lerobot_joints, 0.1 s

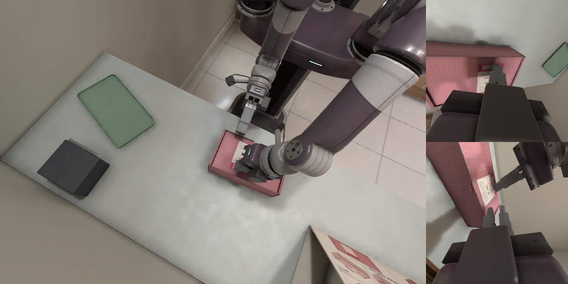R joints -35 8 73 98 29 -74 -90, 456 -39 954, 95 10 -28, 28 3 96, 14. L joints -11 57 -11 89 35 42 -9, 549 3 937, 5 -41 -91, 10 -91 41, 0. Torso joints 718. Base. Camera 728 -28 1488, -35 -11 -93, -47 88 7
{"right_j1.pos": -34.8, "right_j2.pos": 8.3, "right_j3.pos": 73.1, "right_j4.pos": 98.4, "right_j5.pos": 28.6, "right_j6.pos": -73.7, "right_j7.pos": -90.1, "right_grip.pos": 15, "left_j1.pos": -11.4, "left_j2.pos": 57.1, "left_j3.pos": -10.5, "left_j4.pos": 89.0, "left_j5.pos": 35.3, "left_j6.pos": 42.2, "left_j7.pos": -8.7, "left_grip.pos": 0, "t1.pos": 718.3, "forward.pos": 0.0, "left.pos": 0.0, "turn_left.pos": 0.0}

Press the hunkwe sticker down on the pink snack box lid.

{"right_j1.pos": -29.1, "right_j2.pos": 4.7, "right_j3.pos": 73.6, "right_j4.pos": 102.5, "right_j5.pos": 22.9, "right_j6.pos": -74.8, "right_j7.pos": -89.7, "right_grip.pos": 15, "left_j1.pos": -11.9, "left_j2.pos": 53.8, "left_j3.pos": -9.7, "left_j4.pos": 93.2, "left_j5.pos": 36.4, "left_j6.pos": 40.4, "left_j7.pos": -9.7, "left_grip.pos": 0, "t1.pos": 718.4, "forward.pos": 0.0, "left.pos": 0.0, "turn_left.pos": 0.0}
